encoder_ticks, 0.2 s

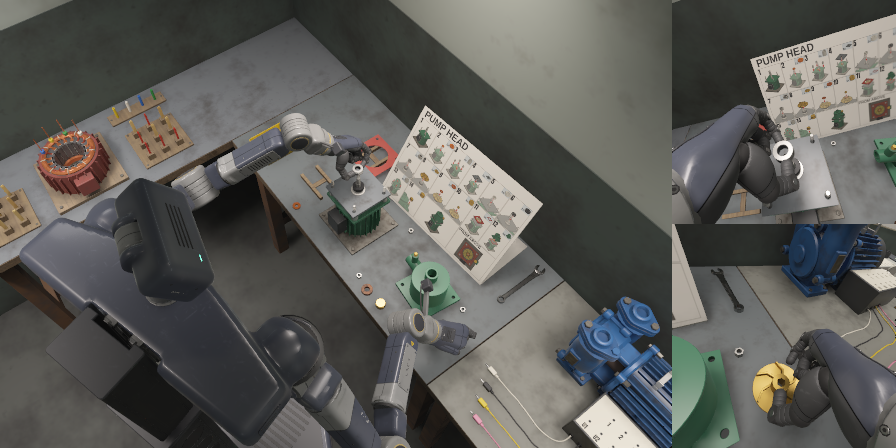R joints 87 45 -108 97 2 -68 107, 470 -380 34, 32 13 -94, 37 -93 0, 23, tips 16 21 106, 17 73 108, 6 44 74, -9 40 66, -21 39 59. L joints 17 60 -50 77 44 -73 39, 620 17 249, -5 -37 -93, -99 13 0, 12, tips 18 -28 106, 18 -64 108, 6 -45 63, -10 -43 57, -22 -42 52. Torso joints 575. Base. Camera -111 -495 1466, 40 33 -86, 59 -81 -3
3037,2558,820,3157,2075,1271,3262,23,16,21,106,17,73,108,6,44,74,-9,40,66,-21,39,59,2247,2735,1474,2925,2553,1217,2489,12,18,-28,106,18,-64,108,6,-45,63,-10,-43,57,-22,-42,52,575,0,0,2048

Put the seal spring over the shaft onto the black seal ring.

3038,2558,820,3157,2075,1271,3262,23,16,21,106,17,73,107,6,44,74,-10,40,66,-21,39,59,2252,2722,1473,2912,2558,1238,2460,0,17,-32,104,19,-55,104,6,-45,63,-10,-43,56,-22,-42,50,575,0,0,2048
